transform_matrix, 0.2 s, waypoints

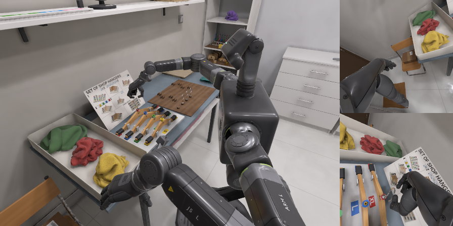R 591 -346 195, 0 0 -100, 92 38 0, 10, tips 17 29 107, 18 65 107, 6 44 74, -10 40 66, -22 39 60. L 355 382 294, 0 0 -100, -100 0 0, 96, tips 15 12 123, 21 -106 124, 4 -106 125, -13 -107 122, -28 -104 102. Base. Camera 186 653 806, 15 -81 -57, -98 -18 0
right matrix: -0.383 0.924 -0.003 0.591 0.924 0.383 -0.003 -0.346 -0.002 -0.004 -1.000 0.195; gripper: 0.010; thumb: 0.017 0.029 0.107; index: 0.018 0.065 0.107; middle: 0.006 0.044 0.074; ring: -0.010 0.040 0.066; little: -0.022 0.039 0.060
left matrix: 0.000 -1.000 -0.002 0.355 -1.000 0.000 -0.003 0.382 0.003 0.002 -1.000 0.294; gripper: 0.096; thumb: 0.015 0.012 0.123; index: 0.021 -0.106 0.124; middle: 0.004 -0.106 0.125; ring: -0.013 -0.107 0.122; little: -0.028 -0.104 0.102
base: 0.000 0.000 0.000

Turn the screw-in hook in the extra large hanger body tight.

right matrix: -0.886 0.464 0.000 0.593 0.464 0.886 -0.002 -0.344 -0.001 -0.002 -1.000 0.194; gripper: 0.009; thumb: 0.018 0.029 0.106; index: 0.018 0.064 0.108; little: -0.021 0.039 0.059
left matrix: 0.000 -1.000 -0.002 0.356 -1.000 0.000 0.000 0.382 0.000 0.002 -1.000 0.294
base: 0.000 0.001 0.000
